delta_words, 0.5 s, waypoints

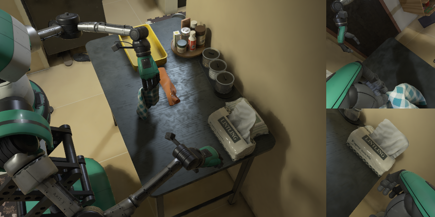R 125 1005 519, 1 100 -1, 80 0 60, 50, tips 15 15 124, 21 79 125, 4 79 125, -13 80 122, -27 82 109. L -91 946 850, 1 100 1, -28 0 96, 0, tips 15 -38 124, 21 -53 126, 4 -51 125, -13 -47 122, -28 -49 109. Base. Camera 1127, -2 79 61, 100 2 0

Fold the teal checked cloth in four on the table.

R away 1 open 1t500500500i500500500m500500501r500500500l500500500 Lt501486495i499510496m500504498r500500500l500500500 B500500500
